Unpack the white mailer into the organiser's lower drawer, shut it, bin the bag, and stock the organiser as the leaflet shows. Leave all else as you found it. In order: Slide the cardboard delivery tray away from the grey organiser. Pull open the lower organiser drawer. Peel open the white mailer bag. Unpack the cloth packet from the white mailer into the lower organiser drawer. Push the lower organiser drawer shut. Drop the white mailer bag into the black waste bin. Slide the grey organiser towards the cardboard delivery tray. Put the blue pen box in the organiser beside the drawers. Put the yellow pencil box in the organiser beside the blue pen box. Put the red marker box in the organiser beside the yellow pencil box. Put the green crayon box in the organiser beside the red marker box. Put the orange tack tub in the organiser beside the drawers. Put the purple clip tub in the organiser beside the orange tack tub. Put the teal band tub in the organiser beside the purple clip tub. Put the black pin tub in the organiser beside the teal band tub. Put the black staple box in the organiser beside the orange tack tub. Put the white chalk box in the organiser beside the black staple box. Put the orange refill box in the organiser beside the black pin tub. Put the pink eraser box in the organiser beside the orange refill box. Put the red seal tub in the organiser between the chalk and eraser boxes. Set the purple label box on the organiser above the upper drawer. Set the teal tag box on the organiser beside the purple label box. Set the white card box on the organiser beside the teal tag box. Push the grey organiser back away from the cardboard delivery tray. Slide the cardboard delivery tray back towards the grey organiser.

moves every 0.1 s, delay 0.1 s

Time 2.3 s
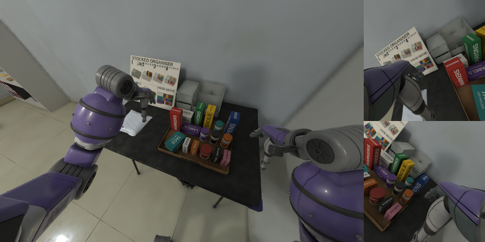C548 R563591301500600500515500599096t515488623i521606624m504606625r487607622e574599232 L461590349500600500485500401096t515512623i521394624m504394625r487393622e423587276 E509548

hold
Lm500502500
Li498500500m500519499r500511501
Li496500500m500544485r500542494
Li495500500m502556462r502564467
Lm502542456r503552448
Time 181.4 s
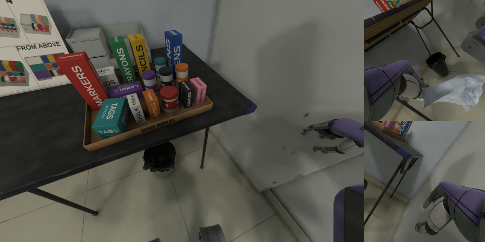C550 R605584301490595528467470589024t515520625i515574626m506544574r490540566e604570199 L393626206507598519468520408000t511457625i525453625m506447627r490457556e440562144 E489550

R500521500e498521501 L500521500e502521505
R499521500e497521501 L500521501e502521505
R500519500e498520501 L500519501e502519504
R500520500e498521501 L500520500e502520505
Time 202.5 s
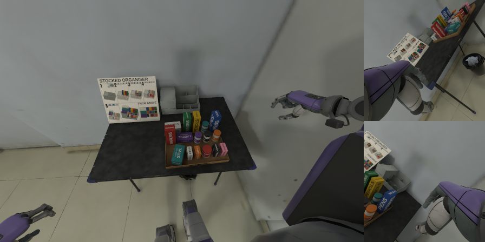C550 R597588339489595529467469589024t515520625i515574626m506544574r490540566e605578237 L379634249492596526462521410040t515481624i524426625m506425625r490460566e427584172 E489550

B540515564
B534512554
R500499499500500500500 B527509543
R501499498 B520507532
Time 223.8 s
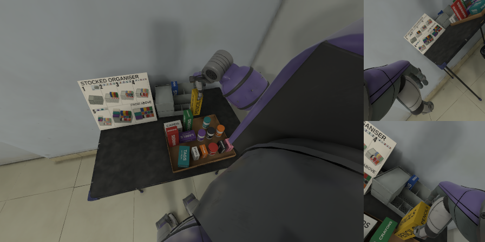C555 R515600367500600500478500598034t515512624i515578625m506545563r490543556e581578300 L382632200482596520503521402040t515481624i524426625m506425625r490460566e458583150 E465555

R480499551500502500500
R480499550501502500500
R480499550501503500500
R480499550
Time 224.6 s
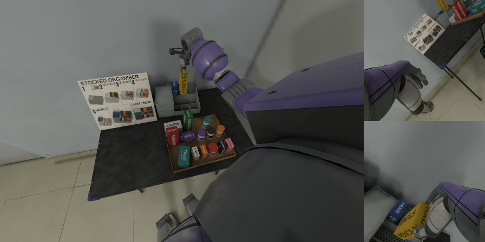C555 R498600409500600499484501599034t515512624i515578625m506545563r490543555e547569324 L382632200482596520503521402040t515481624i524426625m506425625r490460566e458583150 E465555

R495521511501501500500
R499516502
hold
hold
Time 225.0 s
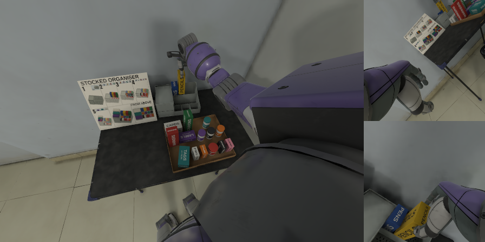C555 R496606414500600500485500599034t515512624i515578625m506545563r490543555e539567327 L382632200482596520503521402040t515481624i524426625m506425625r490460566e458583150 E465555

hold
R500501500
R499502502501500500500
R497503503
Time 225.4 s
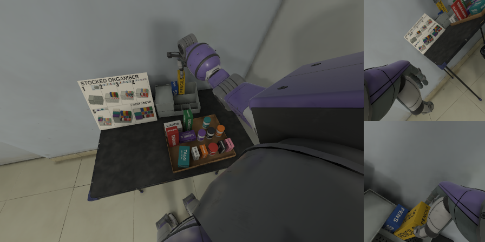C555 R496607415500600500485500599034t515512624i515578625m506545563r490543555e538567326 L382632200482596520503521402040t515481624i524426625m506425625r490460566e458583150 E465555

R497503503
R498504501
R500506500
R500505500
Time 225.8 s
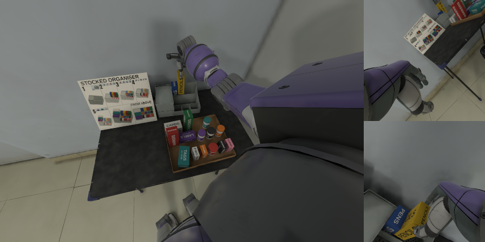C555 R495609416500600501485499599034t515512624i515578625m506545563r490543555e537567326 L382632200482596520503521402040t515481624i524426625m506425625r490460566e458583150 E465555

R500502500
hold
hold
R500501500
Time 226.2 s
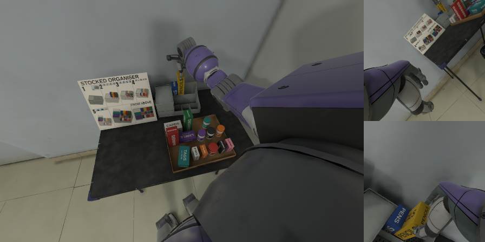C555 R495610416500600501485499599034t515512624i515578625m506545563r490543555e537567326 L382632200482596520503521402040t515481624i524426625m506425625r490460566e458583150 E465555

R500511500t499509499i502491499
R500522500
R500529500
R500530500
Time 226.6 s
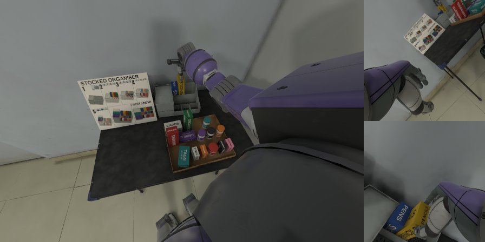C555 R495616416500600500485500599034t514512624i516578625m506545563r490543555e536568326 L382632200482596520503521402040t515481624i524426625m506425625r490460566e458583150 E465555

R500525500
R500516500
R500512500
R500510500t501507500i500493499
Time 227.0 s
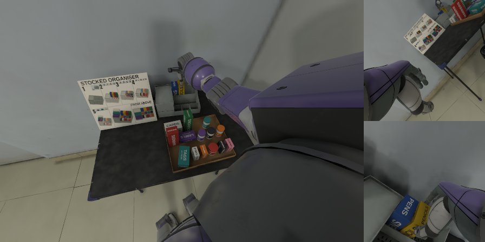C555 R495627416500600500485499599034t514512624i516578625m506545563r490543555e533569325 L382632200482596520503521402040t515481624i524426625m506425625r490460566e458583150 E465555

R500505500t500502500i500498500
Rt500499500i500501500
R500500499500500499500t500499500i500501500
Rt500498500i500502500
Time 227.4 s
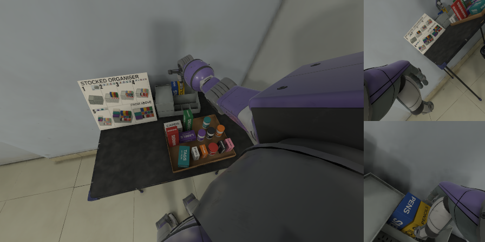C555 R495628416500600501485499599036t514511624i516580625m506545563r490543555e532569325 L382632200482596520503521402040t515481624i524426625m506425625r490460566e458583150 E465555

Rt500498500i500502500
Rt500497500i500503500
Rt500498500
Rt500499500i500502500m500499502r500499502
Rt501501500m500499505r500499505
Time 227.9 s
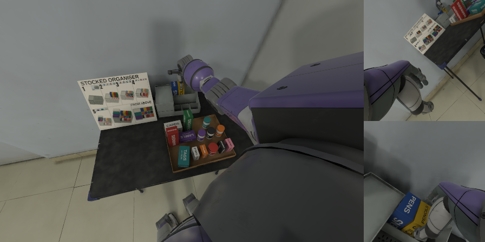C555 R495628416500600501485499599041t514508624i516583625m506545563r490543555e532569325 L382632200482596520503521402040t515481624i524426625m506425625r490460566e458583150 E465555

Rm500498507r500499506
Rm500499507r500499505
Rm500500506r500499505
R500498500t500498500i499503500r500499504
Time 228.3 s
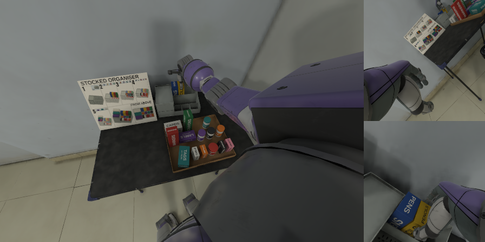C555 R495628416500600501485499599039t515509624i516584625m506543571r490542562e532570325 L382632200482596520503521402040t515481624i524426625m506425625r490460566e458583150 E465555

R500488499t500496500i499505500r500499503
R499478494m500500501r500499502
R498474480
R497476465500499500500
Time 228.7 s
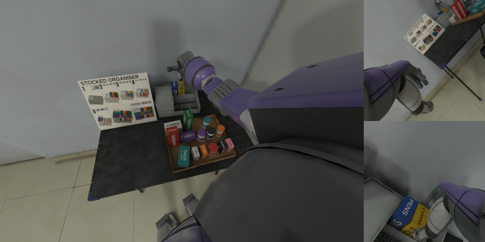C555 R495620412500600501485499599045t515505624i515588625m506543574r490540566e538572323 L382632200482596520503521402040t515481624i524426625m506425625r490460566e458583150 E465555

R495480455500494500500
R495486453499488500500e535513484
R495493455499484500500
R496497460499482500500
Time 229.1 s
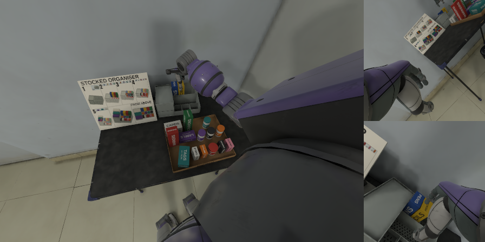C555 R493614393500600502471498596046t515505624i515589625m506543574r490540566e552579316 L382632200482596520503521402040t515481624i524426625m506425625r490460566e458583150 E465555

R496500465499481500500
R496501469499481500500
R497502471499482500500
R497502472499482500500
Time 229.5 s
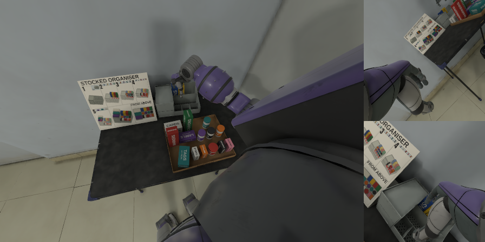C555 R491614379500600502446499584046t515505624i515589625m506543574r490540566e562580311 L382632200482596520503521402040t515481624i524426625m506425625r490460566e458583150 E465555

R497502474499482500500
R497503473499481500500
R497503474499481500500
R498502475499482500500
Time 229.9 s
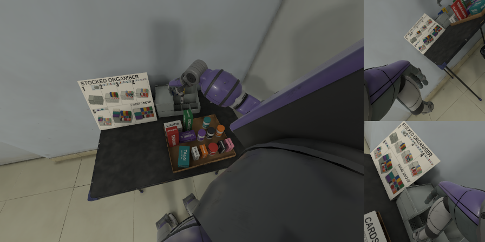C555 R490615368501600501427500569046t515505624i515589625m506543574r490540566e568579310 L382632200482596520503521402040t515481624i524426625m506425625r490460566e458583150 E465555

R498502475499482500500
R497503474499482500500
R497502475500482500500
R498502475500482500500
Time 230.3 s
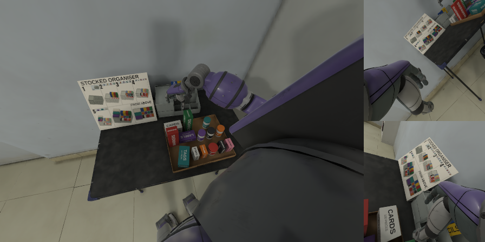C555 R489616357500600501411500546046t515505624i515589625m506543574r490540566e573577308 L382632200482596520503521402040t515481624i524426625m506425625r490460566e458583150 E465555

R498502475499482500500
R497503474499482500500
R497503474499482500500
R497502474500482500500
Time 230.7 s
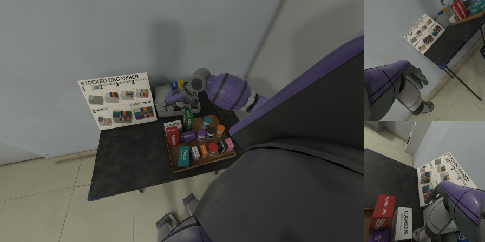C555 R488617346500600501402500521046t515505624i515589625m506543574r490540566e576575308 L382632200482596520503521402040t515481624i524426625m506425625r490460566e458583150 E465555

R497502473500482500500
R497502472499482500500
R497503472499482500500
R497502474500483500500
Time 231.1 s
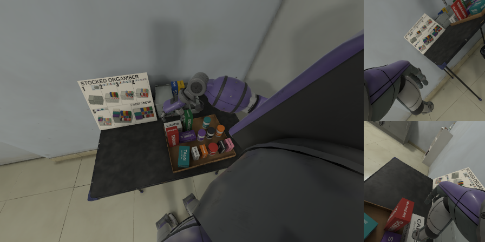C555 R487618334500600501400500493046t515505624i515589625m506543574r490540566e578574308 L382632200482596520503521402040t515481624i524426625m506425625r490460566e458583150 E465555

R498502478500486500500
R498501484499490500500
R499501492
R500500498500499500500
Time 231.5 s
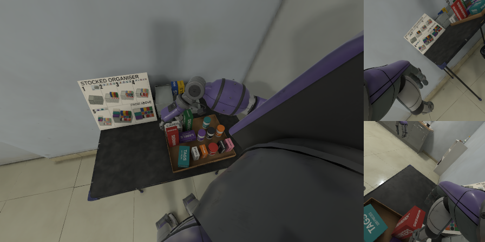C555 R486618326500600500403500475046t515505624i515589625m506543574r490540566e577574308 L382632200482596520503521402040t515481624i524426625m506425625r490460566e458583150 E465555

hold
hold
R500511500
R500520501499499500500
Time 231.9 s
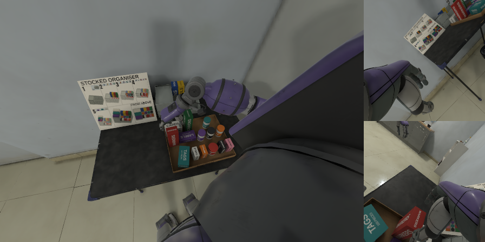C555 R486620326500600501403500475046t515505624i515589625m506543574r490540566e577574307 L382632200482596520503521402040t515481624i524426625m506425625r490460566e458583150 E465555

R500522500
R500518500
R500511500
hold
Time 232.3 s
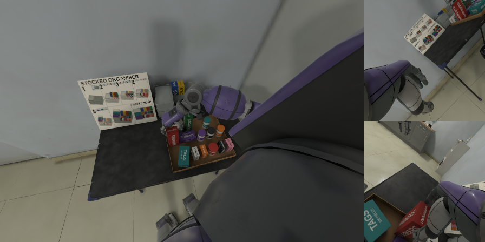C555 R486627326500600499404500474046t515505624i515589625m506543574r490540566e576577306 L382632200482596520503521402040t515481624i524426625m506425625r490460566e458583150 E465555

hold
R500500500t500504500i500497500
Rt500506500i500495500
Rt500506500i500495500
Rt500505500i500495500
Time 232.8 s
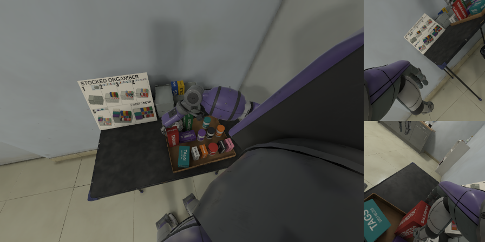C555 R486627326500600500404500474039t515510624i515584625m506543574r490540566e576577306 L382632200482596520503521402040t515481624i524426625m506425625r490460566e458583150 E465555

Rt500504500i500495500
Rt500504500i500495500
Rt500499500i500495500
Rt501503500i501497500
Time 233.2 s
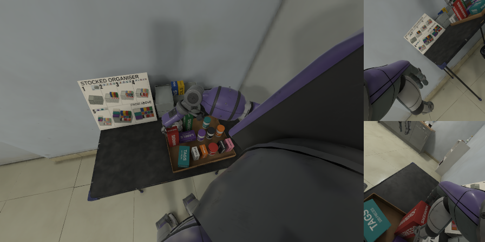C555 R486627326500600500404500474035t515512624i515581625m506543574r490540566e576577306 L382632200482596520503521402040t515481624i524426625m506425625r490460566e458583150 E465555

Rt501508500i501493500m500500497r500500497
Rt500510499
Rt500510499i501491499m500500497r500500497
Rm500500497r500500497
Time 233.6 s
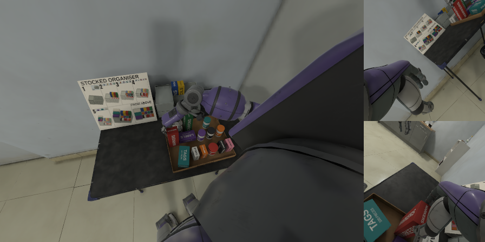C555 R486627326500600500404500474033t515514624i515580626m506543571r490540563e576577306 L382632200482596520503521402040t515481624i524426625m506425625r490460566e458583150 E465555

Ri501490499m500500497
Rm500500497r500500497
Ri500491499m500500497r500501497
R500498500
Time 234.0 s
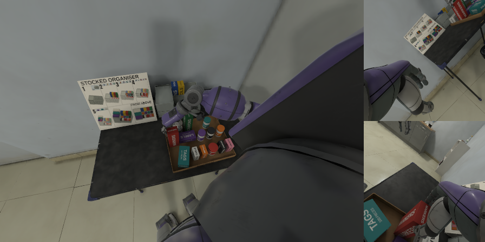C555 R486627326500600500404500474033t515513624i515579625m506544567r490540560e576577306 L382632200482596520503521402040t515481624i524426625m506425625r490460566e458583150 E465555

R500485500m500500497r500501497
R500468500
R499455500
R499448500m500501498r500501499
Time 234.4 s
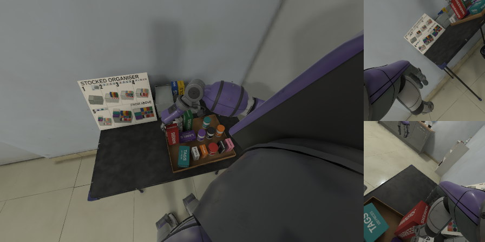C555 R486616326500600500404500474033t515513624i515579625m506544565r490541557e577573309 L382632200482596520503521402040t515481624i524426625m506425625r490460566e458583150 E465555

R500445500
R500445500
R500445501
R500448503500501500500
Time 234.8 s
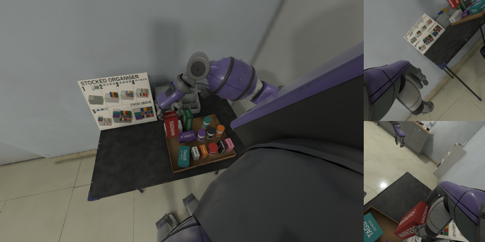C555 R486595326500600500404500474033t515513624i515579625m506545563r490542556e577567314 L382632200482596520503521402040t515481624i524426625m506425625r490460566e458583150 E465555

R504462515500507500500
R507479528499514499500
R509492535499518500500
R509499536500518500500e506498497
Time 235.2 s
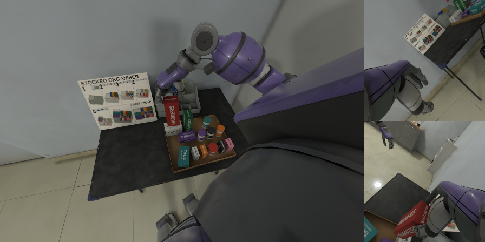C555 R488581334500600500401500487033t515513624i515579625m506545563r490542556e576561319 L382632200482596520503521402040t515481624i524426625m506425625r490460566e458583150 E465555

R510502537501519500500
R509503536501519500500
R509503534500519500500
R508502534500519500500
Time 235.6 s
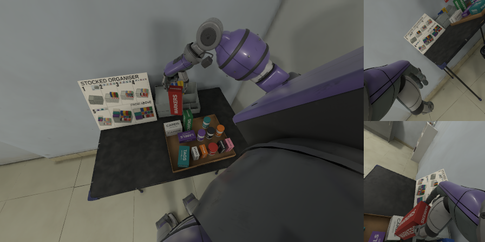C555 R492582351500600499402500519033t515513624i515579625m506545563r490542556e578560318 L382632200482596520503521402040t515481624i524426625m506425625r490460566e458583150 E465555

R508502534501519500500
R508502533501518500500
R508502533501518500500
R508502532501519500500
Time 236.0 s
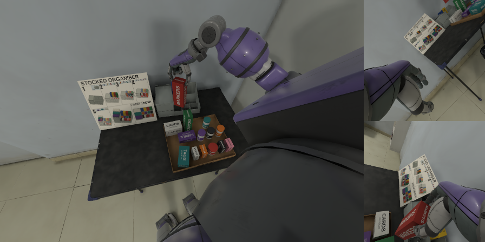C555 R495583364500600499410500543033t515513624i515579625m506545563r490542556e577559319 L382632200482596520503521402040t515481624i524426625m506425625r490460566e458583150 E465555

R508502532500519500500
R509502533500519500500
R509502534501519499500
R508502533501519499500
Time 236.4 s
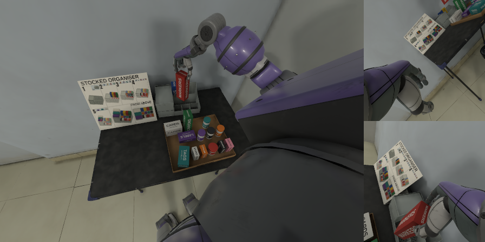C555 R499584379500600499425501567033t515513624i515579625m506545563r490542556e574560321 L382632200482596520503521402040t515481624i524426625m506425625r490460566e458583150 E465555

R508502534501519500500
R509502534501518500500
R509502534501518500500
R509502535500519500500
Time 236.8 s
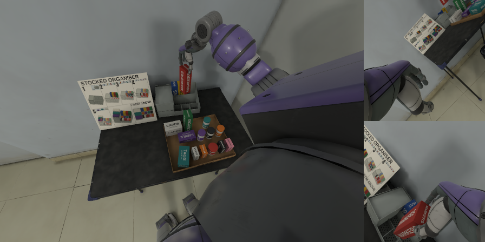C555 R503585394500600500447500585033t515513624i515579625m506545563r490542556e568560324 L382632200482596520503521402040t515481624i524426625m506425625r490460566e458583150 E465555

R509502535500519500500
R509503536501519499500
R509508536501518499500
R508515534501517500500
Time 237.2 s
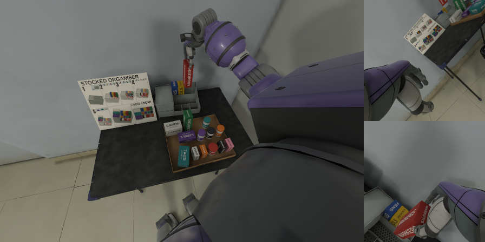C555 R507587409500600499473501596033t515513624i515579625m506545563r490542556e558559328 L382632200482596520503521402040t515481624i524426625m506425625r490460566e458583150 E465555

R505530522501511500500
R502544508
R501542501
R501530500
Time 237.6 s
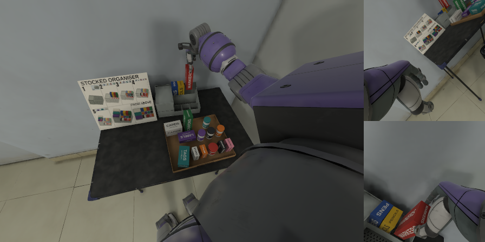C555 R509601417500600499485501599033t515513624i515579625m506545563r490542556e550561329 L382632200482596520503521402040t515481624i524426625m506425625r490460566e458583150 E465555

R500515500
hold
hold
hold
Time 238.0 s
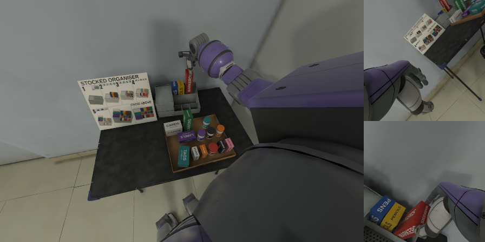C555 R509607417500600500485500599033t515513624i515579625m506545563r490542556e550563328 L382632200482596520503521402040t515481624i524426625m506425625r490460566e458583150 E465555

R500502501501500500500
R499504502501499501500
R499505502
R500504501
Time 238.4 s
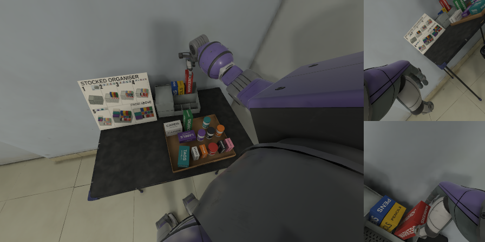C555 R508608417499600501484499599033t515513624i515579625m506545563r490542556e550564327 L382632200482596520503521402040t515481624i524426625m506425625r490460566e458583150 E465555

R500504500
R500504500
hold
Rt499509499i501491499r500501500
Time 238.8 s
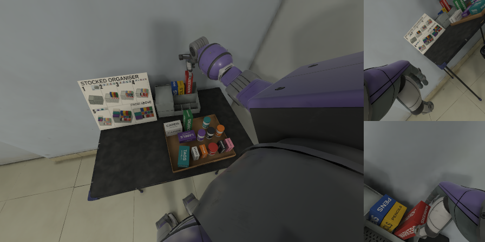C555 R508610418499600501484499599033t515513624i515579625m506545563r490542556e549564327 L382632200482596520503521402040t515481624i524426625m506425625r490460566e458583150 E465555

hold
hold
R499507500
R497518500
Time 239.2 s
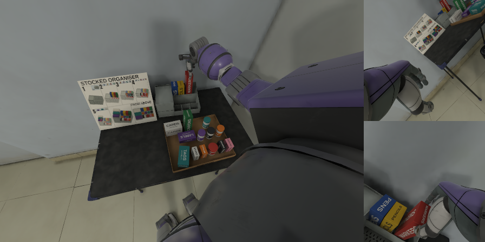C555 R508611418499600501484499599033t514513624i515579625m506545563r490543556e549565327 L382632200482596520503521402040t515481624i524426625m506425625r490460566e458583150 E465555

R496528499
R496531499
R497527499
R498519499
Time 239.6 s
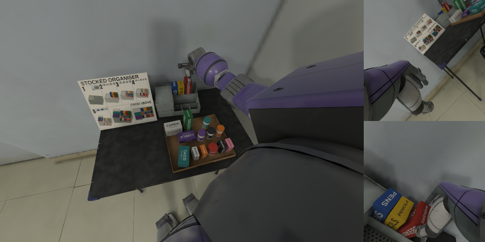C555 R507623417499600500484499599033t514513624i515579625m506545563r490543556e544567326 L382632200482596520503521402040t515481624i524426625m506425625r490460566e458583150 E465555

R499513500
R500511500t501508499i501492499
R500507500t500504500i500496500
Rt500499500i500501500
